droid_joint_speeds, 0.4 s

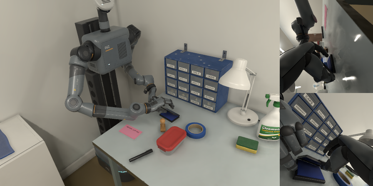R joints 18 42 -55 96 -24 16 61, 508 27 80, 30 62 -72, 32 65 69, 31, tips 17 23 123, 26 70 125, 6 71 125, -15 71 121. L joints -34 8 -37 125 0 -26 -70, 425 61 34, 79 14 -60, -27 95 -14, 39, tips 17 -8 124, 27 -84 125, 6 -44 74, -13 -40 66. Torso joints 635. Camera 1167 -799 850, -63 58 -52, 72 69 -10

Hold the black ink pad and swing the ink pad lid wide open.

[0.05, 0.01, -0.02, 0.04, 0.00, -0.05, 0.04, 0.68, 0.000, 0.000, 0.000, 0.000, 0.000, 0.000, 0.000, 0.000, 0.000, 0.000, 0.000, 0.000, 0.13, 0.00, -0.01, -0.11, -0.15, 0.03, 0.21, 0.66, 0.000, -0.007, 0.000, -0.001, 0.015, 0.000, 0.000, 0.000, 0.000, 0.000, 0.000, 0.000, 0.000]
